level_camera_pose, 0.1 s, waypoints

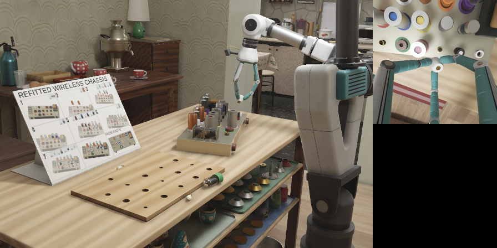R 231 379 1746, -11 99 4, 61 3 79, 19, tips 0 -13 198, 16 8 199, -16 8 199. Base. Camera 548, 1 28 96, 100 -3 0
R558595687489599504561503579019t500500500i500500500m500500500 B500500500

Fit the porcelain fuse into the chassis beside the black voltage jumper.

R560600717516595527551468580006t500506498i486494496m516495495 B500501500
